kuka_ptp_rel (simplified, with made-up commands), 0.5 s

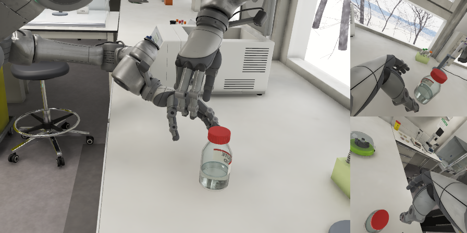R joints 127 39 -132 59 -51 113 -32, 632 -210 222, 1 0 -100, -62 -79 -1, 69, tips 12 8 134, 26 94 136, 7 94 135, -11 44 71. L joints 69 36 -51 108 -148 67 -58, 657 -94 96, 28 -78 -56, -94 -34 0, 95, tips 10 5 134, 25 -106 135, 6 -107 136, -11 -107 132. Torso joints 623. Camera 490 -810 487, 14 89 -44, 99 -13 5

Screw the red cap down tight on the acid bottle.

R: PTP_REL {A1 0.67, A2 0.98, A3 0.21, A4 1.93, A5 -0.06, A6 -0.27, A7 0.87}
R: GRIP(70.1)
L: PTP_REL {A1 0.01, A2 0.98, A3 0.39, A4 0.90, A5 0.73, A6 0.22, A7 -0.08}
